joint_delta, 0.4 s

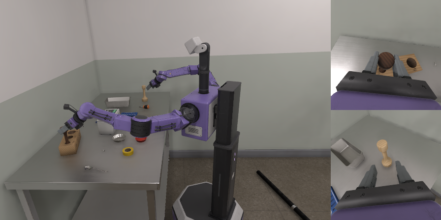R joints 131 51 53 100 47 67 53, 667 -304 146, 76 -19 -62, -24 -97 0, 54. L joints 134 75 48 83 55 52 26, 649 590 147, 77 32 -56, 38 -92 0, 41. Torso joints 620. Base. Camera -412 1219 677, 48 -79 -38, -86 -51 -4

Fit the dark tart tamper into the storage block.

L489504496504492484518490 B500500500
